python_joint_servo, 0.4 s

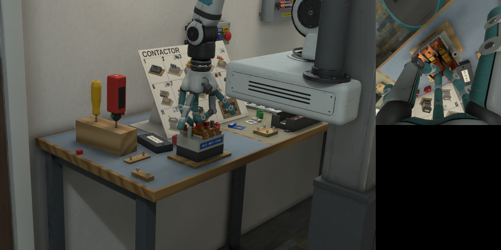R joints 0 30 134 0 16 0, 414 4 109, -1 0 -100, 100 0 -1, 16, tips 0 -9 139, 112 -37 129, 11 16 146, -12 16 146, -112 -36 129. Torso joints 784. Base. Camera -519 1077 548, 64 -71 -30, -73 -68 4
arm.servo_j([-0.007, 0.523, 2.341, 0.007, 0.288, -0.001])
arm.gripper.move(0.016)
arm.move_thumb(0.000, -0.009, 0.139)
arm.move_index(0.112, -0.037, 0.129)
arm.move_middle(0.011, 0.016, 0.146)
arm.move_ring(-0.012, 0.016, 0.146)
arm.move_little(-0.112, -0.036, 0.129)
torso.move(0.784)
base.move(0.000, 0.000, 0.000)

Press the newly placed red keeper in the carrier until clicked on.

arm.servo_j([-0.008, 0.539, 2.338, 0.007, 0.263, 0.000])
arm.gripper.move(0.031)
arm.move_thumb(0.000, -0.032, 0.151)
arm.move_index(0.113, -0.037, 0.129)
arm.move_ring(-0.011, 0.016, 0.146)
arm.move_little(-0.113, -0.036, 0.129)
torso.move(0.783)
